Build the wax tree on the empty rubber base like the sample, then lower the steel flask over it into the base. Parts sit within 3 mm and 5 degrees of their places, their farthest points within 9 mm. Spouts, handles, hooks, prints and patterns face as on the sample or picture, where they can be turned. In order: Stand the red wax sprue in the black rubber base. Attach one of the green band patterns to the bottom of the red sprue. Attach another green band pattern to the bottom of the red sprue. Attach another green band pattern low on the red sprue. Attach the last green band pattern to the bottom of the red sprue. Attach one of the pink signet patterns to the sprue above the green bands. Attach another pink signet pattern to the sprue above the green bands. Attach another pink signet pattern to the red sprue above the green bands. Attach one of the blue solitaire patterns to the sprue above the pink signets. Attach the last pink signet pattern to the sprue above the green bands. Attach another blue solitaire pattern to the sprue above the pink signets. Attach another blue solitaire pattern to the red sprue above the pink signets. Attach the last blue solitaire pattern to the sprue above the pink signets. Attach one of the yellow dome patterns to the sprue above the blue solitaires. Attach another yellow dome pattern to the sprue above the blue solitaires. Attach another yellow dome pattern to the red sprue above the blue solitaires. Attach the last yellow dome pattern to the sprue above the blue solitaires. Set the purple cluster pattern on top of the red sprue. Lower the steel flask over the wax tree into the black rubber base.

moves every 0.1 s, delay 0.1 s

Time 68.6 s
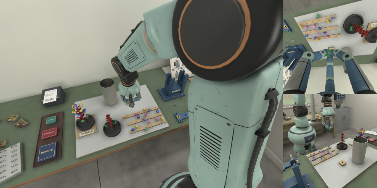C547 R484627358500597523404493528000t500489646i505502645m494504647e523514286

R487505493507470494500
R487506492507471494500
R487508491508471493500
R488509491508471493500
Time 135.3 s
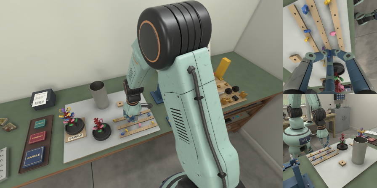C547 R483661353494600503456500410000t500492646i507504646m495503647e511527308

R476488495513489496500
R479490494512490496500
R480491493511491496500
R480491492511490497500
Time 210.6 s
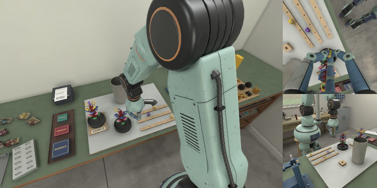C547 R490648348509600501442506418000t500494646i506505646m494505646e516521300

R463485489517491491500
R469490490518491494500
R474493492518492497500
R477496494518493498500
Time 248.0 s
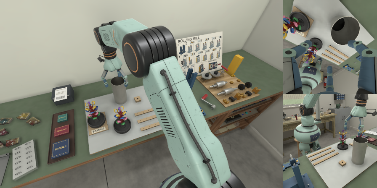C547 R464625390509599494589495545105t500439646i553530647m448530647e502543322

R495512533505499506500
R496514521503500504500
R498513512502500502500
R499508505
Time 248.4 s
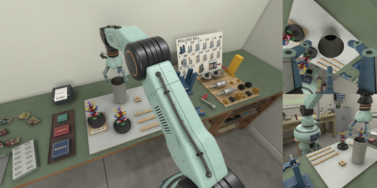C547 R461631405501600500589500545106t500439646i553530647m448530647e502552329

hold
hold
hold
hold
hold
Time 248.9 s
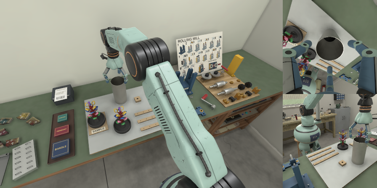C547 R461632406500600501589500546106t500439646i553530647m448530647e502553330

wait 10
R501493494t500516500i490495500m510494500
R502486488500500499500
R503486481501500498500i490495500m510494500
R504490476501500497500t500504500i490494500m510494500
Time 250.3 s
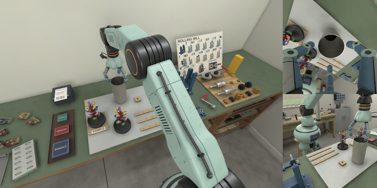C547 R462629403501600501589499546089t500450647i547527647m454526647e502549328

R504493473500500497500i490494500m510494500
R503495473500500497500t500509500i490494500m511494500
R504497473500500497500t500511500i490494500m511494500
R504498473500500496500t500512500i489493500m511494500
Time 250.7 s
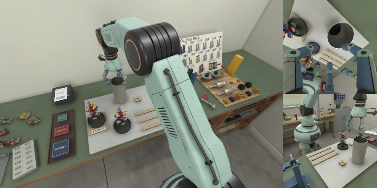C547 R463626392505600502589495546068t500455647i536521647m465520647e504539319

R504499472500500496500t500512500i489493500m511494500
R504500473500501497500t500512500i489493500m511494500
R504501473500501497500t500512500i493496500m505497500
R504502473500500497500t500505500i494497500m505497500
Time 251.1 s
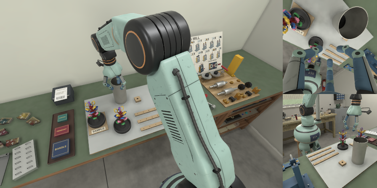C547 R465625382509600503589491545043t500469647i525515647m476514647e505532311

R503503473500500497500t500505500
R503504473500500497500t500503499i494497498m506496498
R504505474500500496500t500501499i498499499m501499499
R504506474501500496500t500501500
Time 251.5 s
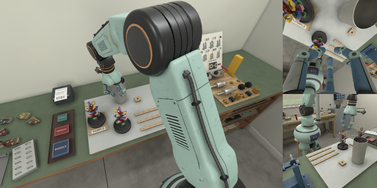C547 R467626370513599503588487545027t500478647i519511647m482511647e506527305

R504508475500500497500m499501501
R503511476500500498500
R502514482500500498500
R502513489
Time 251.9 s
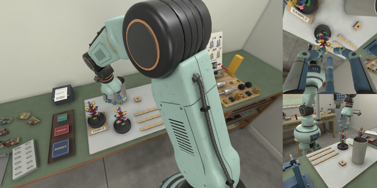C547 R468630357518598505588482545024t500480647i517510646m482510647e507524299

R501508495
R500503498
hold
hold
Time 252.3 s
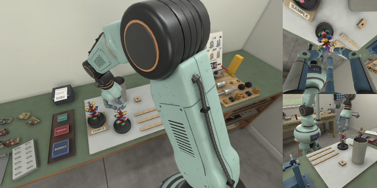C547 R469634354519598504587481545024t500480647i517510646m483510647e506524299

R500500499500500499500
R501501498500499499500
R501504499
R501508500t500505500i497498501m505497500
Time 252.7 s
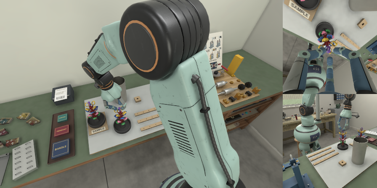C547 R469634354520598504587480545024t500480647i517510646m483510647e506524299

R501509501
R501507501t500505500i496498500m505497500
R501505501t500505500i495497500m505497500
R501504500t500505500i495497500m505497500
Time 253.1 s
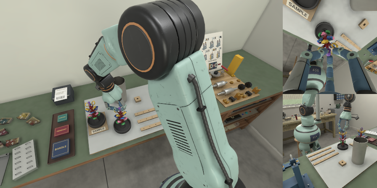C547 R470638354520598504587480545015t500485647i514508647m487507647e505525300

R501504500t500505500i495497500m505497500
R500503500t500505500i495497500m506497500
Ri495497499m506497499
Rt500500499i495497500m505497499
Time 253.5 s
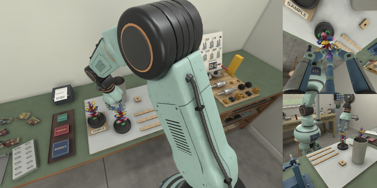C547 R470639354520598505587480545003t500490647i509505647m493505648e505525301

R500501500t500503498i496497497m504497497
Rt500507496i492495494m508494494
Rt500510495i489493491m512493491
Ri489494493
Rm510494493
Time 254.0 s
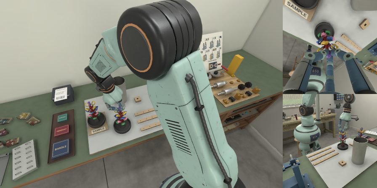C547 R470639354520598505587480545000t500491646i507504646m495503646e505525301

hold
hold
R499501500502501500500
R498502500503501499500
R498502500502501499500
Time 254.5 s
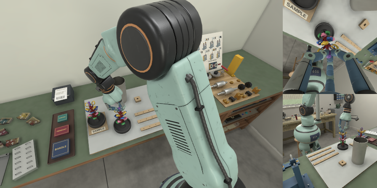C547 R470640354520598506587479545000t500492646i507504646m495503646e505525301

R498502501500501498500
R498501501
hold
R500500500500498501500t500507497
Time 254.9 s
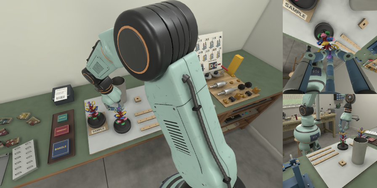C547 R469640354523597506587477543000t500493645i506505646m495504646e503526301

R501499500500496501500
R501499500
hold
hold
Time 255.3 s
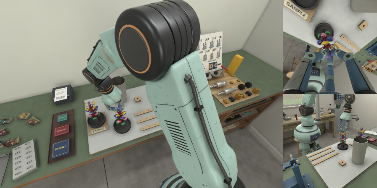C547 R469640354522597507586478546000t500492646i507505646m495504646e504525300

R500501500500501500500
R499503501500502499500
R498503501500503499500
R498502501499502499500
R499502501499501499500
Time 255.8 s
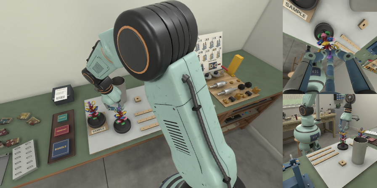C547 R469640354523597507587477544000t500493645i506505646m495504646e503526301

hold
R501500500501498501500
R503499499501496502500
R503499499501496501500
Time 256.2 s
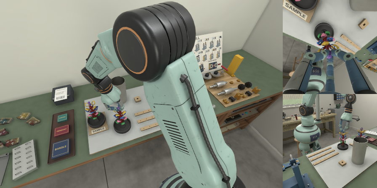C547 R469640354523597506587477544000t500493646i506505646m495504646e503526301

R501499499
hold
hold
hold
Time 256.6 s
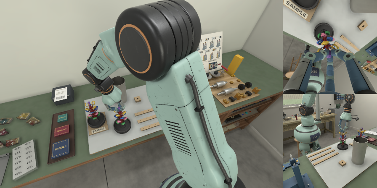C547 R469639354522597508585477547000t500492646i507505646m495504646e504525300

Ri490493494
Rt500504498i494496496m506496496
Rt500497500i501500499m497501499
Rt500493500i506503500m492504500
Rt500492501i507503501m492504501
Rt500493501i506503501
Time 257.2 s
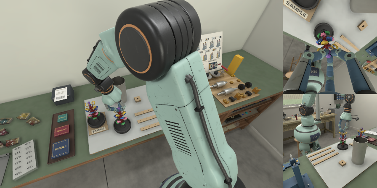C547 R469639354522597508585477547006t500488646i509506646m491506646e504525300

Rt500497501
hold
Rt500501500m499500500
R500499500
hold
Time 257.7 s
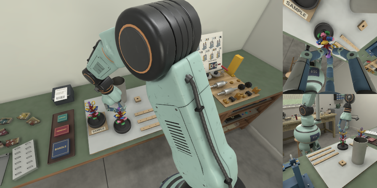C547 R469639354522597508585477547016t500483647i514508647m487508647e504525300

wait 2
R500499500
R500497499t500498500i502501500m498501500
R500496499
R499495499t500495500i504502500m496503500
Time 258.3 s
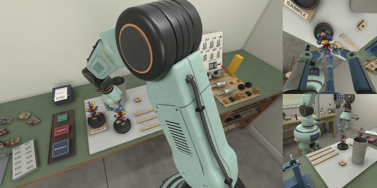C547 R469639354522597508585477547016t500484647i514508647m486508647e505525300

R499493500m496502500
R499491499t500495500i504502500m496503500
R499489499t500492500i507504500m493504500
R499486500500500501500t500495500i504503500m496502500
